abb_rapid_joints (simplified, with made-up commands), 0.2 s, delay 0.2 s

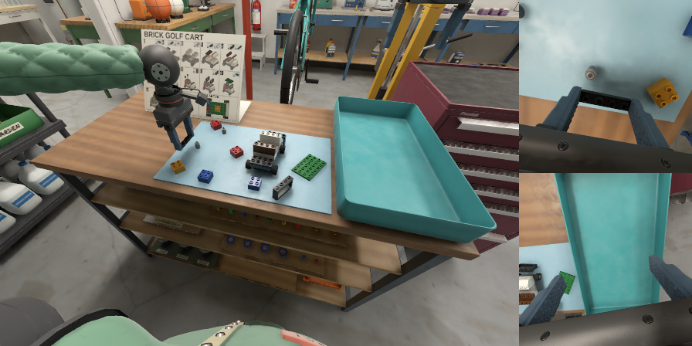R joints 120 52 -96 100 -69 104 -131, 735 -302 298, 0 0 -100, 0 -100 0, 110. L joints 116 64 -112 127 99 -84 -38, 605 300 54, 0 0 -100, -99 15 0, 63. Torso joints 506. Camera 140 10 416, 69 8 -72, 11 -99 0
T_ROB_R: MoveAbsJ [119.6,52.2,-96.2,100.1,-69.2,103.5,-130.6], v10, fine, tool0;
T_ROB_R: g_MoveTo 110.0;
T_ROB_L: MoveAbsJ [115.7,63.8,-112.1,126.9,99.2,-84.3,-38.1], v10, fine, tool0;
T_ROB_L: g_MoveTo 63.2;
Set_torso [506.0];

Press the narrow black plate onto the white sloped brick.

T_ROB_R: MoveAbsJ [119.7,52.2,-96.2,100.1,-69.2,103.5,-130.5], v10, fine, tool0;
T_ROB_L: MoveAbsJ [118.0,52.9,-110.7,125.3,104.5,-82.4,-0.1], v300, fine, tool0;
T_ROB_L: g_MoveTo 53.2;
